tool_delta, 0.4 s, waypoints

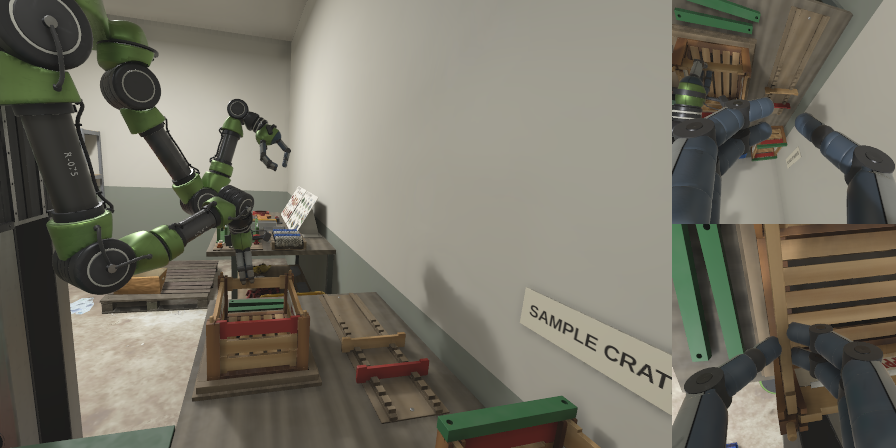R -240 347 920, 17 98 -8, 24 -12 -96, 2, tips 0 -9 144, 12 10 146, -12 10 146. L -198 20 1175, 41 85 -33, 86 -24 45, 18, tips 0 18 145, 12 -17 146, -12 -17 146. Base. Camera 490, 1 18 98, 100 -6 0

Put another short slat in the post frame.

R489492569500500499498t500526484i500475486m500476487 L500500500500500500501t500500500i500500500m500500500 B500500500
